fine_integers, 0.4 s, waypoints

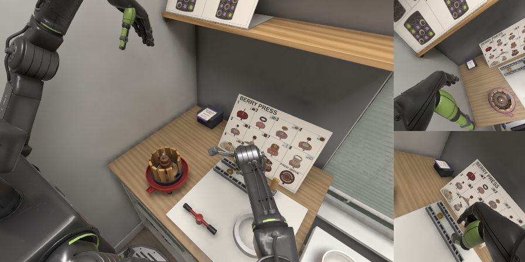R 554 -280 1035, 2 0 -100, 95 32 2, 14, tips 15 26 124, 15 68 125, 7 44 74, -10 40 66, -21 40 59. L 500 92 1439, -22 -3 -97, -97 -9 23, 96, tips 15 12 123, 21 -106 124, 4 -106 125, -13 -107 122, -28 -104 102. Base. Camera 107 -417 1651, 58 43 -69, 58 -81 -2
55418,-27972,103478,18192,25376,233,1437,1517,2626,12433,1525,6771,12523,657,4355,7386,-1016,4024,6588,-2118,3953,5898,49969,9190,143912,21828,-19967,-2154,9600,1509,1198,12309,2111,-10565,12424,396,-10619,12530,-1255,-10691,12154,-2815,-10436,10223,0,0,0

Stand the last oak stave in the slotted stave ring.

62815,-40314,102143,22807,21606,-52,1413,1546,2648,12437,1514,6737,12515,652,4368,7405,-1020,4025,6556,-2088,3956,5903,49944,9176,143938,21822,-19965,-2140,9600,1505,1195,12310,2112,-10563,12425,396,-10616,12531,-1257,-10692,12153,-2817,-10435,10224,1,-6,3
